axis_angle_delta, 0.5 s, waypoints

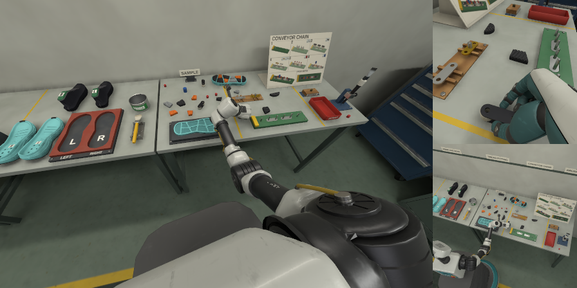R 621 -380 21, 52 -11 -85, -16 -99 3, 11, tips 15 27 125, 15 62 126, 6 43 74, -10 40 66, -22 39 59. Base. Camera 84 -29 601, 53 -21 -82, -35 -94 1

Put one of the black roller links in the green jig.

position: 0.0 0.0 0.8; rotation: 0.02 -0.96 0.27 0.3; gripper: 0.0; thumb: 0.1 1.3 -0.3; index: 0.2 -1.1 -0.3; middle: 0.0 0.0 -0.3; ring: 0.0 0.0 -0.3; little: 0.1 0.0 -0.2
base: 0.0 0.0 0.0
